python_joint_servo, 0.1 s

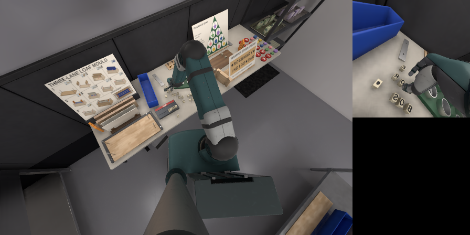R joints -18 61 100 -18 1, 610 190 53, 0 1 -100, 96 29 0, 16, tips 15 25 124, 16 68 125, 7 43 74. Torso joints 827. Base. Head -3 68. Camera -3 170 893, 37 -2 -93, -5 -100 0
arm.servo_j([-0.306, 1.062, 1.740, -0.306, 0.018])
arm.gripper.move(0.016)
arm.move_thumb(0.015, 0.025, 0.124)
arm.move_index(0.016, 0.068, 0.125)
arm.move_middle(0.007, 0.043, 0.074)
torso.move(0.827)
base.move(0.000, 0.000, 0.000)
head.move(-0.046, 1.187)

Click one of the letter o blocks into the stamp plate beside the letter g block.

arm.servo_j([-0.307, 1.099, 1.719, -0.323, 0.019])
arm.gripper.move(0.008)
arm.move_thumb(0.015, 0.032, 0.123)
arm.move_index(0.016, 0.061, 0.124)
arm.move_middle(0.007, 0.044, 0.072)
